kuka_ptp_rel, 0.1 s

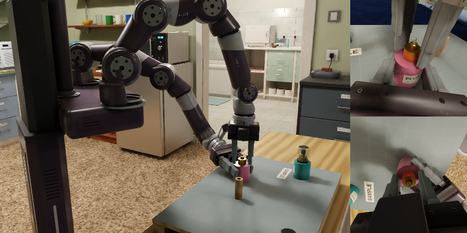R joints 20 33 36 92 1 19 110, 406 -316 771, 0 1 -100, -75 66 0, 38. L joints -39 88 19 46 -62 -61 -156, 406 -317 734, -3 -97 -24, -100 4 -1, 50. Torso joints 663. Base. Camera -282 -1084 1189, 48 84 -26, 86 -50 -2

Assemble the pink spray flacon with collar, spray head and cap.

R: PTP_REL {A1 0.01, A2 -1.51, A3 -0.45, A4 0.87, A5 -0.03, A6 1.10, A7 0.03}
L: GRIP(42.0)
